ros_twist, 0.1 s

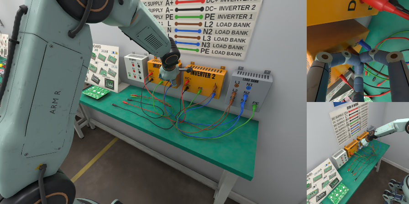R 615 47 165, 57 26 -78, -82 21 -54, 0, tips 0 -3 130, 9 6 134, -8 7 134. Camera -2 -275 519, 66 47 -58, 55 -84 -6

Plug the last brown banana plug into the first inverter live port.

twist: {linear: {x: 0.000, y: 0.000, z: 0.000}, angular: {x: 0.00, y: 0.00, z: 0.00}}
gripper: {position: 0.000}
thumb: {thumb_x: 0.000, thumb_y: -0.092, thumb_z: 0.042}
index: {index_x: 0.100, index_y: 0.057, index_z: 0.061}
middle: {middle_x: -0.110, middle_y: 0.067, middle_z: 0.061}
